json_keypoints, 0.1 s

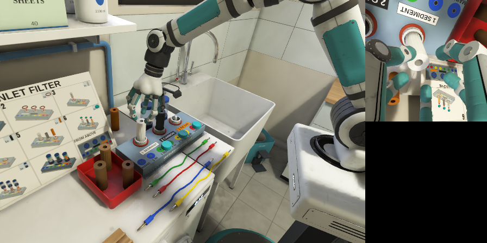R 658 23 175, 10 21 -97, 76 61 21, 52, tips 0 -34 147, 32 -11 147, 20 27 147, -20 27 147, -32 -11 146. Base. Camera 351 576 599, 23 -79 -57, -92 -36 14
{"arm": {"points": [645.6, -3.1, 291.2, 630.3, 0.7, 166.9, 685.1, 44.6, 182.3], "thumb": [0.0, -34.2, 146.5], "index": [32.4, -10.7, 146.9], "middle": [20.0, 27.3, 146.8], "ring": [-20.0, 27.1, 146.6], "little": [-31.8, -10.6, 146.4]}, "base": [0.0, 0.0, 0.000]}

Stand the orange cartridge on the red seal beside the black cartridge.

{"arm": {"points": [677.5, -44.0, 284.0, 663.0, -34.0, 160.0, 719.7, 6.1, 177.3], "index": [32.5, -10.7, 146.8], "middle": [19.9, 27.1, 146.7], "ring": [-20.2, 27.1, 146.6], "little": [-32.0, -10.7, 146.3]}, "base": [-0.1, -0.1, 0.000]}
